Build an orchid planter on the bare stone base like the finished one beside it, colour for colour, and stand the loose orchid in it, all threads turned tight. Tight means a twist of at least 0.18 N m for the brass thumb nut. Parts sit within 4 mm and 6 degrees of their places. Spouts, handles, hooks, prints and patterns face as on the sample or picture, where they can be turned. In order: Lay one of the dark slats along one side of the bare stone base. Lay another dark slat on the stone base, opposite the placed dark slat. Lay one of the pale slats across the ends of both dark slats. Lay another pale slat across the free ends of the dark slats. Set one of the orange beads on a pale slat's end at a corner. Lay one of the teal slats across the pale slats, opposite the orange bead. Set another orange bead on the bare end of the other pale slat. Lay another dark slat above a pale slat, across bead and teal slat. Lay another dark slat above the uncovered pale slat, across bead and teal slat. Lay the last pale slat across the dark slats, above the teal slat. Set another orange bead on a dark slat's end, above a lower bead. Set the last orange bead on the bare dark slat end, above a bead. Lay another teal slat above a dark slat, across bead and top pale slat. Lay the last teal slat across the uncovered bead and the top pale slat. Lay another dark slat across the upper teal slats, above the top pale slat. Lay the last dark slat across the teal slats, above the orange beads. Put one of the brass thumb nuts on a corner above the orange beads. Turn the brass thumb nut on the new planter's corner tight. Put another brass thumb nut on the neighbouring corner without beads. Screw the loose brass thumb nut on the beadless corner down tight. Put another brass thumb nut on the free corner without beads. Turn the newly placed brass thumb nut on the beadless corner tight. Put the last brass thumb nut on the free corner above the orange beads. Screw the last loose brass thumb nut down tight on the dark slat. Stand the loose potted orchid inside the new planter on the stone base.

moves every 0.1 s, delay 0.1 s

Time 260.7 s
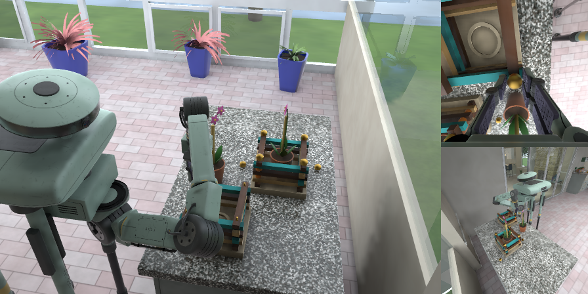C536 R481703485500600500405500532028e485683405

R500499500500553500500
R500500500500553500497e473473491
R500500500500553500500e486486496
R500500500500554500500e497497500
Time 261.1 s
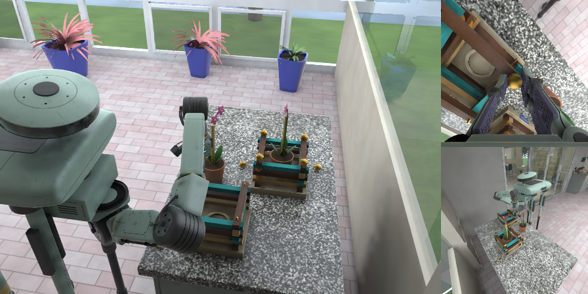C536 R481703485500600500444500583024e473672400

R500500500500555500500e501501501
R500500500500555500500e502501501
R500500500500555500500e502501501
R500500500500555500500e497497499
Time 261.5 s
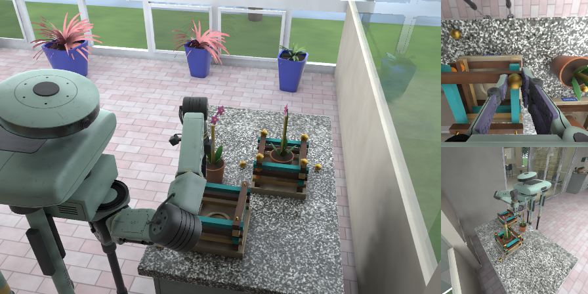C536 R481703485500600500521500598023e473671400

R500500500500555500500e495496499
R500500500500554500500e498498500
R500500500500553500500e501500501
R500500500500554500500e501501501
